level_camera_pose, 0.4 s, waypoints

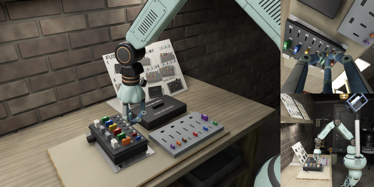R -59 440 672, -6 100 -1, 52 2 -85, 0, tips 0 -10 145, 6 5 144, -4 5 144. Base. Camera 555, -3 44 90, 100 6 0
R485610418494600499552502415000t500500500i500500500m500500500 B500500500

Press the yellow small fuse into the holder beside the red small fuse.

R484612418493600499553503415031t500527481i472482472m529481471
